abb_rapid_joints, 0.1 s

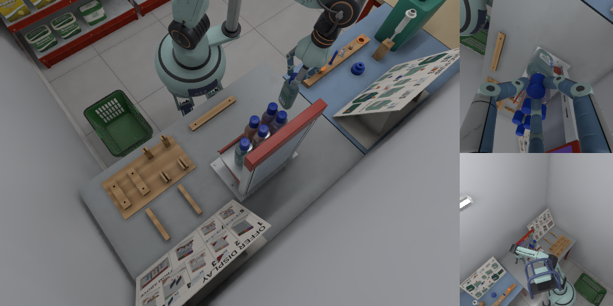R joints -36 6 84 -13 90 23, 362 203 315, -5 -19 -98, 97 23 -10, 24, tips 0 -20 146, 18 10 146, -17 10 146. Torso joints 185. Base. Camera 726 -189 975, -31 15 -94, 41 91 1
MoveAbsJ [-35.9,6.4,84.1,-13.1,89.6,23.2], vmax, fine, tool0;
g_MoveTo 24.4;
Set_thumb [0.0,-20.0,145.6];
Set_index [18.0,9.9,145.6];
Set_middle [-17.4,9.9,145.9];
Set_torso [185.4];
Set_base [0.0,0.0,0.0];

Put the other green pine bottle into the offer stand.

MoveAbsJ [-33.7,-0.8,91.1,-14.9,87.6,7.2], vmax, fine, tool0;
g_MoveTo 9.5;
Set_thumb [0.0,-9.9,140.9];
Set_index [2.6,2.5,138.2];
Set_middle [-1.8,1.0,137.4];
